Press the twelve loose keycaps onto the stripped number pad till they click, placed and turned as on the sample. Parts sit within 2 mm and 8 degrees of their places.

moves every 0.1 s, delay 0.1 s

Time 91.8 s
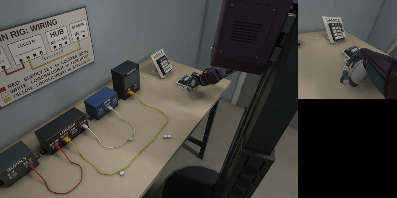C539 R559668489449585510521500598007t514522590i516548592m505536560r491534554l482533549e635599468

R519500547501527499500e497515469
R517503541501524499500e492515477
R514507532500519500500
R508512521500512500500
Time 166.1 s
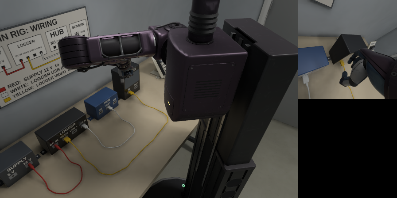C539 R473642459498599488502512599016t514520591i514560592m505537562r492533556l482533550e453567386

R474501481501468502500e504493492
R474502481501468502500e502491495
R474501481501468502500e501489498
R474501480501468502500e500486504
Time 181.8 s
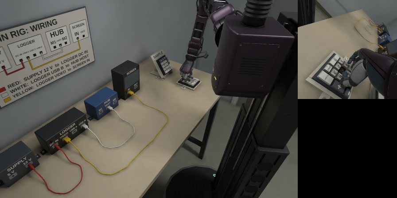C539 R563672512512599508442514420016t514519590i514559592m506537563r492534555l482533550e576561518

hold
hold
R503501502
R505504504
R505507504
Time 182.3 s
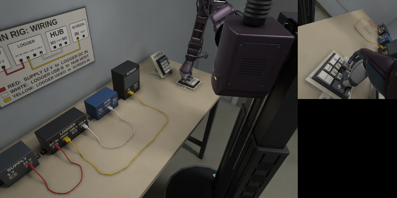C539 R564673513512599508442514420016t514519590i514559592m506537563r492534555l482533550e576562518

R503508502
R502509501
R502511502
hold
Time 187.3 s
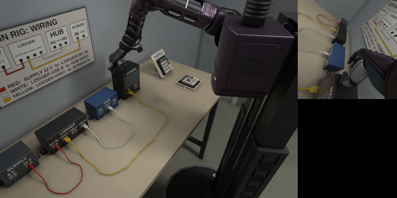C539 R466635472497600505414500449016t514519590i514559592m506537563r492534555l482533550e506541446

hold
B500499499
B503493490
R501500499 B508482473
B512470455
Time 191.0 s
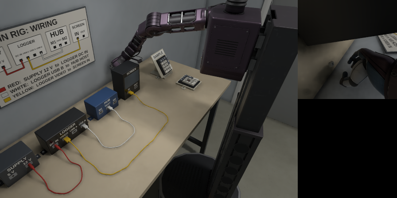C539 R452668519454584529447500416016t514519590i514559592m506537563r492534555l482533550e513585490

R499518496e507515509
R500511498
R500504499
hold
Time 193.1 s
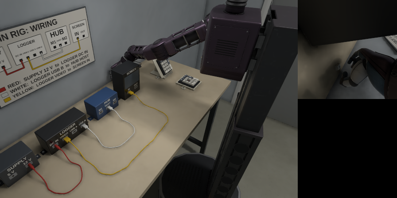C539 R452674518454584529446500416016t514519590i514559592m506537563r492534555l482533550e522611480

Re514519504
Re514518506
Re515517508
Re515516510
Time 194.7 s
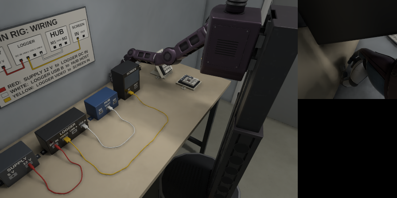C539 R451679518454584529446500416016t514519590i514559592m506537563r492534555l482533550e534622490

R500505498
hold
hold
Rt501504500i501495500
hold
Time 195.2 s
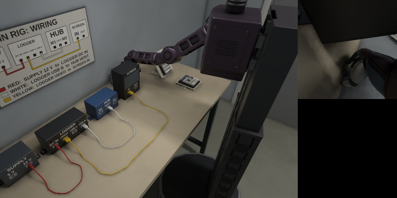C539 R451682518454584529446500416016t514520590i514559592m506537563r492534555l482533550e534622492

Ri501495500
Rt500502500i500495500
Rt500502500i500495500
Rt500502500i501495500
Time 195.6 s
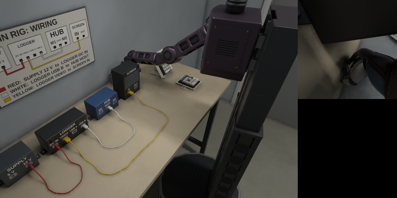C539 R451681518454584529446500416009t515523590i515554592m506537563r492534555l482533550e534622492

Rt500503500i501495500
Rt500503500i501495500
Rt500499499i500499499m500500499
Rt500499499r500500499
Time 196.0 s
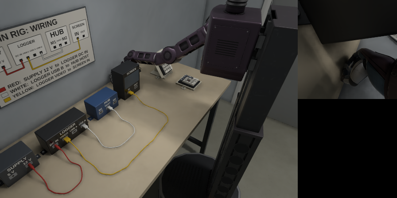C539 R451681518454584529446500416006t514525591i515550592m506537563r492534555l482533550e534622492

Rm500500498l500500499
Rt500501500i500499500r500500498
hold
hold
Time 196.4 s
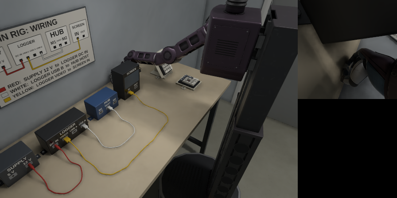C539 R451682518454584529446500416007t514524590i515550591m506537561r492534554l482533549e534622492

R501487500
R501473501e509509496
R502456502i500498500e514511501
R505448504i500498499e517510511
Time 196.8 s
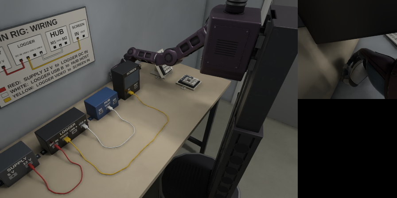C539 R451675518454584529446500416006t514525590i515550592m506537560r492534553l482533549e535624491

R514451511e522508522
R524461520e528506532
R532471527e534503539
R538479527499499500500e540501542
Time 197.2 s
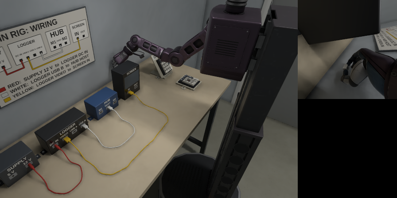C539 R459657525454584530446501416006t514525590i515550591m506537560r492534553l482533549e547628502

R546485518500496500500e550502540
R552490504500493500500e558502536
R554495487500490500500e563500532
R553499475499488500500e563495528
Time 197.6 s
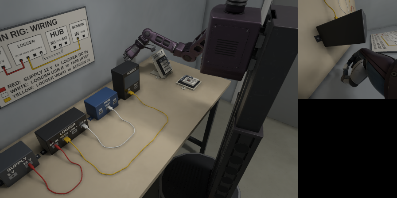C539 R475653529452583528451501413006t514525590i515550591m506537560r492534553l482533549e562628513

R552501467499487500500e561490526
R551502466499487500500e556490517
R550503466499487500500
R550503466499487500500
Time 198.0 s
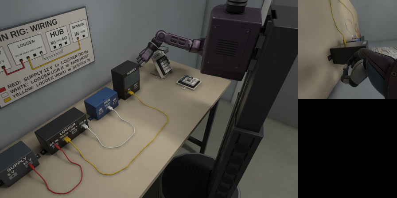C539 R495653517449584519466501406006t514525590i515550591m506537560r492534553l482533549e585626522

R547504464499486500500
R545506461499484500500
R540510457500482500500
R535514454500480500500
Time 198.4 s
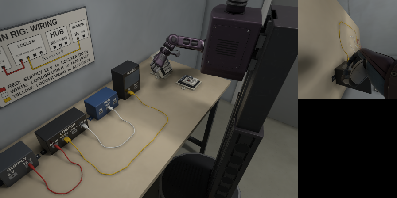C539 R513655503446584509484500401006t514525590i515550591m506537560r492534553l482533549e601624522

R528518451500478499500
R523520449500477499500e502510488
R519521448500476500500e495509492
R519521448500476500500e491507496
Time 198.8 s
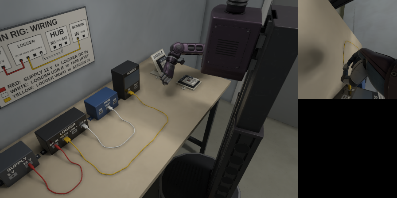C539 R525663481446584491518501402006t514525590i515550591m506537560r492534553l482533549e606626518

R519522449499476499500e487508496
R518522451499477499500e484508496
R514522460500482500500e485508494
R509521472500487500500
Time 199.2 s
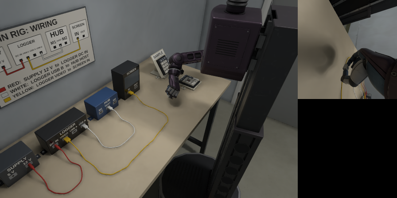C539 R532672462451584475546501411006t514525590i515550591m506537560r492534553l482533549e601629516

R505522485500493499500
R502521494
R500518498
R500513499500500500500
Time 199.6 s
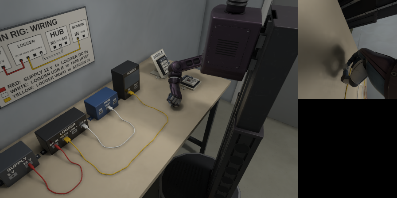C539 R533679458453584472551500414006t514525590i515550591m506537560r492534553l482533549e599631514

hold
hold
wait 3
R498501500
hold
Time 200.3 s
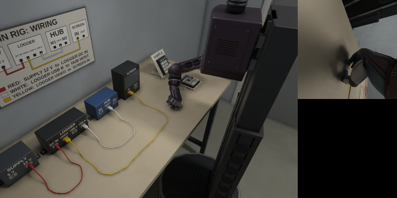C539 R533681458453584472551500414006t514525590i515550591m506537560r492534553l482533549e599632513

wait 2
Ri500499500
Ri500499500
R499501499t500498500i500502500
Rt499495501i499505500
Rt499492501i499509500r500500501
Rt500492501i499510500m500500501l500500501
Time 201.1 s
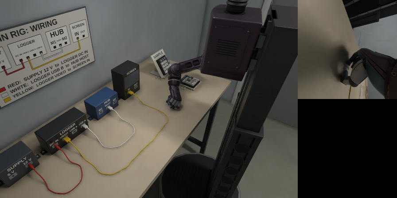C539 R533682458453584472551500414010t513522590i515552591m506537560r492534553l482533549e599632513

Rt500494500i499509500
Rt501496500i499506501m500500502r500500501
R499495500t501500500i500502501l501500501
R499485500i500498501m499500500l501500500
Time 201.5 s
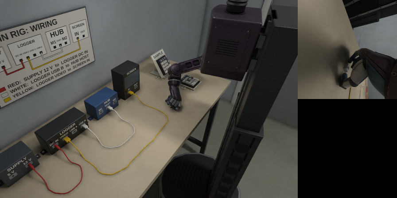C539 R533682458453584472551500414021t513515591i514562591m506537562r492534555l482533550e599632513

R499480500502505497500t500502500i500497500m500500499r500500499
R499483499504512493500m500500498l500500499
R498490500505519488500m500500501r500500501l500499500
R497495501505523485500t500501500m499500500r500499500l500500499e497500500
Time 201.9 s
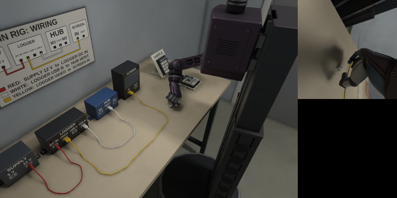C539 R533675458456587480542500409019t514517591i514560592m505537561r492534554l482533549e599631514

R497498501505525483500i500499500m500500501r500500501l500500501e495501500
R497499501504525483500i500498500m500500499r500500499l500501500e493500502
R497500501502526482500t500501500m501500500r500500501l500500501e493501501
R497500502501526482500i500501500m500500501e491499504
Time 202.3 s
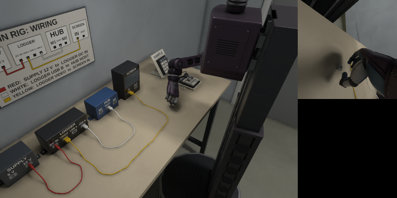C539 R532675460473596497511500401017t514518591i514559592m505537561r492534555l482533550e598631514

R497500502499526482500t500501500i500501500e492499504
R497500502497525483500e492497506
R497500502496525483500
R497500502495525483500e498499501
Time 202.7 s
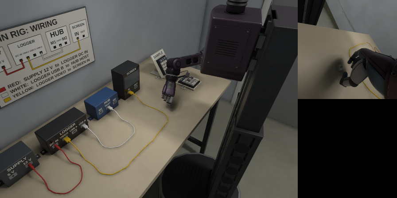C539 R532675461499600500473500404016t514519591i514559592m505537563r492534556l482533550e594631515

R498499502493525483500
R498499502492526484500
R498500502490526485500
R498500502489525486500
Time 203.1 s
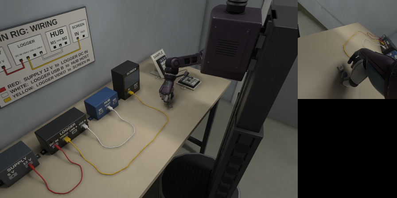C539 R532675462519597486442500419016t514519591i514559592m505537563r492534556l482533550e596631514

R498500503488525487500
R498500503488525488500
R499501502488522490500
R499501501490517493500
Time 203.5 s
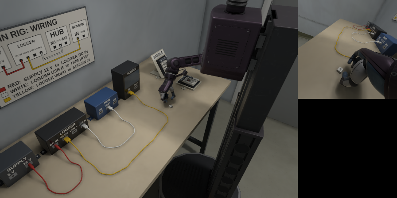C539 R532675462526590466421500439016t514519591i514559592m505537563r492534556l482533550e600631513

R499500501493511496500
R499500500497506498500
hold
hold
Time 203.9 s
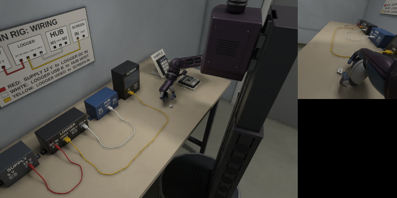C539 R531675462525586455413500451016t514519591i514559592m505537563r492534556l482533550e603632511

hold
R503508495500501499500
R507516491499502499500
R508519490499502499500
R505516491
